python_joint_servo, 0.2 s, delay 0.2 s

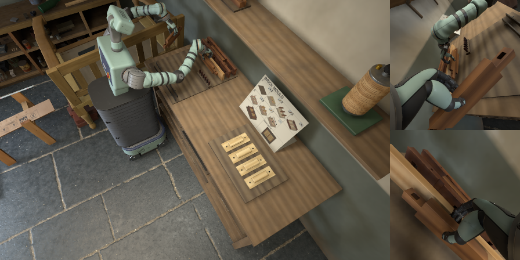R joints 73 15 -27 60 46 -92 64, 701 -63 74, 0 0 -100, 100 -1 0, 36, tips 13 15 104, 18 63 106, 4 64 105. L joints 65 67 -35 105 115 -84 16, 534 198 183, 1 0 -100, -56 83 0, 16, tips 13 -24 104, 18 -52 105, 4 -52 105. Torso joints 192. Base. Camera -54 -1266 1388, 24 44 -87, 88 -47 0
right.servo_j([1.274, 0.255, -0.476, 1.039, 0.808, -1.608, 1.119])
right.gripper.move(0.036)
right.move_thumb(0.013, 0.015, 0.104)
right.move_index(0.018, 0.063, 0.106)
right.move_middle(0.004, 0.064, 0.105)
left.servo_j([1.143, 1.177, -0.610, 1.828, 2.014, -1.467, 0.274])
left.gripper.move(0.016)
left.move_thumb(0.013, -0.024, 0.104)
left.move_index(0.018, -0.052, 0.105)
left.move_middle(0.004, -0.052, 0.105)
torso.move(0.192)
base.move(0.000, 0.000, 0.000)

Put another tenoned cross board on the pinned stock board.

right.servo_j([1.270, 0.255, -0.478, 1.038, 0.804, -1.599, 1.117])
right.gripper.move(0.030)
right.move_thumb(0.013, 0.020, 0.104)
right.move_index(0.018, 0.057, 0.106)
right.move_middle(0.004, 0.059, 0.105)
left.servo_j([1.144, 1.177, -0.610, 1.828, 2.015, -1.468, 0.275])
left.gripper.move(0.001)
left.move_thumb(0.012, -0.033, 0.102)
left.move_index(0.018, -0.048, 0.104)
left.move_middle(0.004, -0.047, 0.103)
